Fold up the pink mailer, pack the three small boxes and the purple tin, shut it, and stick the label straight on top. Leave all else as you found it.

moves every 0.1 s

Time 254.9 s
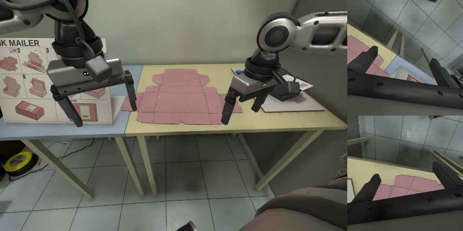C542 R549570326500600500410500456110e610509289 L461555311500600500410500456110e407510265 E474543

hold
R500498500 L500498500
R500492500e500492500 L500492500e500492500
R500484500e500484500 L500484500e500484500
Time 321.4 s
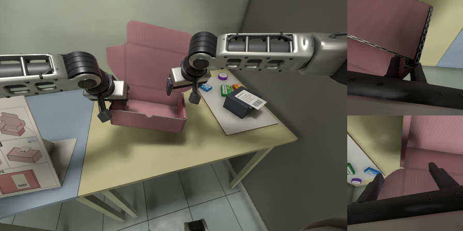C547 R507576353485587547405500469095e585524308 L451583343503587549400499506020e392522275 E490547

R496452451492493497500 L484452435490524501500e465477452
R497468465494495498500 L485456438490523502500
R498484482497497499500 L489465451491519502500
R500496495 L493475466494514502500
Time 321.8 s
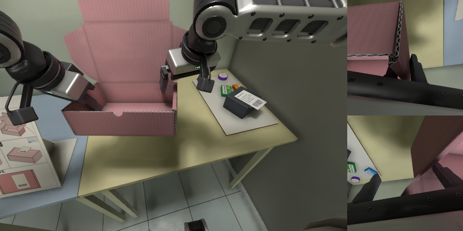C547 R506561337483590539408500461110e586514306 L445564318513593535407499536021e379514257 E490547

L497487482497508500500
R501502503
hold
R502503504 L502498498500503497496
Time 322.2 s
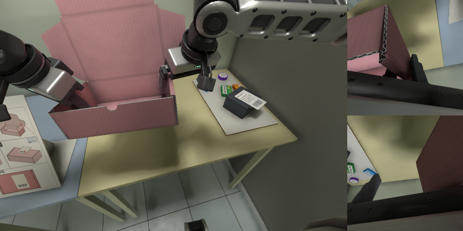C547 R505560336482591538408499460110e586514306 L443562314511594532408497540023e379513255 E490547

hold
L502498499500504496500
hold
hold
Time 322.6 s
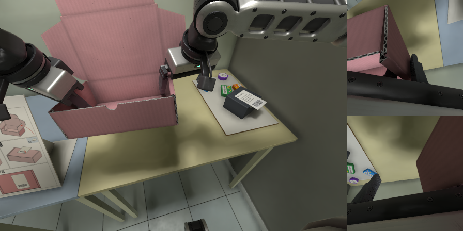C547 R505560336482591537408499460110e586514306 L443561314510594531408497540023e379513255 E490547

R503506509 L503502503501503496500
R504511516502502500500 L505506509
R506519527504501500500 L507513518502503497500
R507525535505500501500 L509519526504502498500
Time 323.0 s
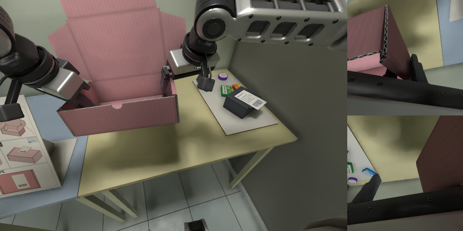C547 R506564341481590539409498459110e587517306 L444564318509594533408495538023e380514259 E490547

R509532543506500502500 L511526532505501499500e510509520
R510537547506499502500 L512531536505501499500e514509523
R510541550507499502500 L513535538506501499500
R510543551507499502500e496521504 L513538539506501499500
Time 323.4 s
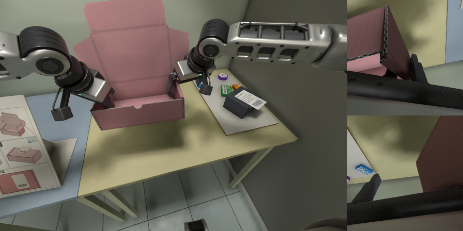C547 R509577359476587543410497456110e588525307 L448577333503592539407489534023e388517270 E490547

R510544551507499502500 L513539539506502499500
R510544549507499502500 L513539538506502500500
R510545546507499502500 L513540535506502500500
R509544543507499502500 L512540532505502499500
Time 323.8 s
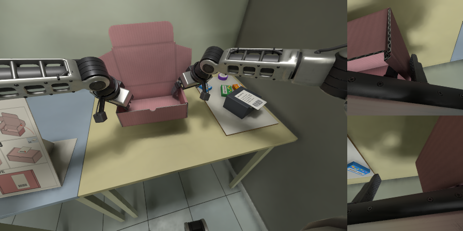C547 R512595378470582549412497452110e584535308 L453594350498589546406483530022e399526282 E490547

R508541537506499501500 L511539528505502499500
R507538532505500501500 L509536523504502499500
R506534524 L507533517503502499500e515518507
R505530518503501500500e482516502 L506529511
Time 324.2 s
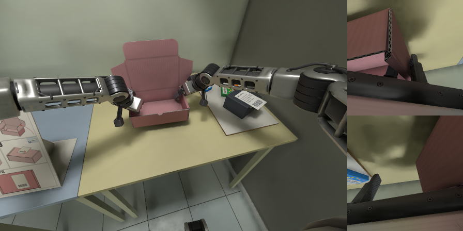C547 R514611390467579552414497449110e577545309 L456609360495587550406479526022e409536287 E490547

R503524511e486511501 L504523505502504498500
R502518506 L503517500
R502513503 L503512498
R502508503 L503507498501502497514
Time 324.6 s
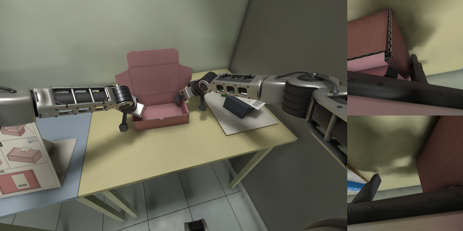C547 R515619392466578553414497449110e573549310 L456617362494586551406479525022e412540288 E490547

R498502499 L502503498503493493500
R494500494501501500500 L498501499505482490500
R493499491 L498500500507477489500
R496497492 L499500500507477489500
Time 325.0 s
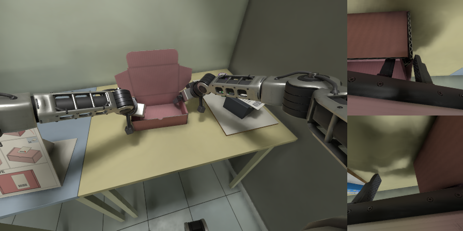C547 R513619390467578553414498450110e574549310 L456617362493583555401489503036e411544287 E490547

R498497495 L500501500504485493500
hold
L500500500
hold
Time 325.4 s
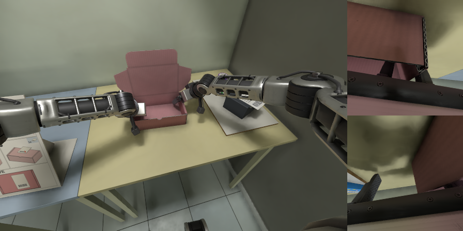C547 R512618389467578554413498450110e575548309 L456618362490582557401496489036e411546286 E490547

L500500500500500500500
hold
hold
R500500499
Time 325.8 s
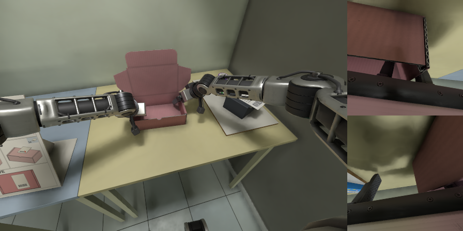C547 R512618389467578554413498450110e575548309 L456617362490582557401496489036e411546286 E490547

hold
hold
hold
R502488490 L498488498
R505474478 L497475495e490482499
